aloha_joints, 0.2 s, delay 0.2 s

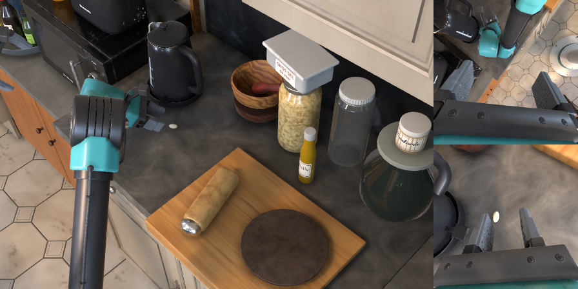R joints -23 53 97 -76 79 -38, 705 -117 73, 27 -76 -59, -94 -33 -1, 43. L joints -33 4 99 -3 56 111, 488 92 418, 32 -48 -82, -91 8 -40, 94. Camera -277 -654 1210, 62 23 -75, 28 -96 -6
[-0.584, 0.065, 1.726, -0.046, 0.985, 1.931, 1.00, -0.396, 0.919, 1.685, -1.325, 1.370, -0.660, 0.45]

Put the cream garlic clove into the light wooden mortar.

[-0.584, 0.065, 1.726, -0.046, 0.985, 1.931, 1.00, -0.322, 0.967, 1.612, -1.362, 1.259, -0.728, 0.33]
